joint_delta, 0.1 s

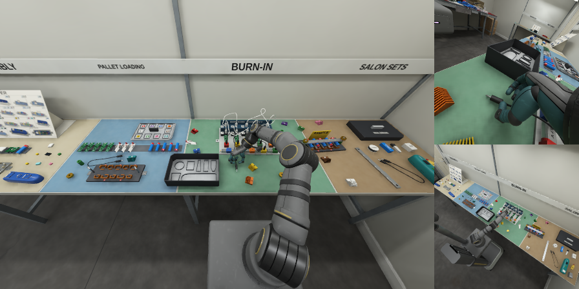R joints 28 67 38 67 0 78 -88, 478 50 23, -38 -2 -92, -6 100 1, 10, tips 14 23 90, 14 55 91, 5 36 62. Torso joints 547. Base. Head 0 48. Camera 18 158 698, 67 0 -74, 0 -100 0

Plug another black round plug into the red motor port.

R507505495530494464485500t500500501i500500500m500500499 B500500500
